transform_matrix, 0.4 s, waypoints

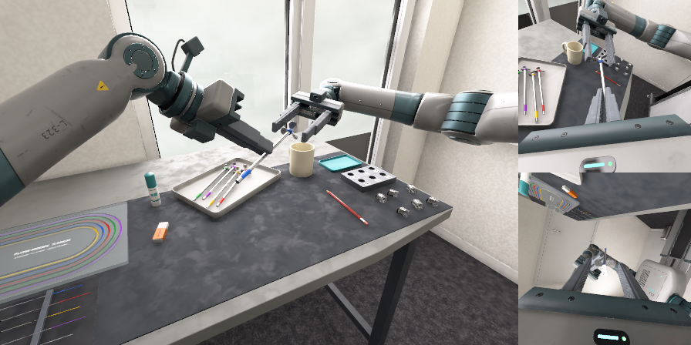R 619 -208 224, -37 92 -14, -91 -39 -17, 63. L 584 -108 219, -2 -79 -62, -87 -29 41, 7. Camera 197 164 409, 74 -49 -46, -57 -82 -3
right matrix: 0.209 -0.906 -0.367 0.619 -0.070 -0.388 0.919 -0.208 -0.976 -0.166 -0.144 0.224; gripper: 0.063
left matrix: 0.500 -0.866 -0.025 0.584 -0.543 -0.291 -0.788 -0.108 0.675 0.407 -0.615 0.219; gripper: 0.007

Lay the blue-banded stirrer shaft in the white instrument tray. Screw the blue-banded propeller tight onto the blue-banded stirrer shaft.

right matrix: 0.898 -0.236 -0.370 0.619 0.314 -0.243 0.918 -0.208 -0.307 -0.941 -0.144 0.224
left matrix: 0.500 -0.866 -0.025 0.584 -0.542 -0.290 -0.789 -0.108 0.676 0.407 -0.614 0.220; gripper: 0.000
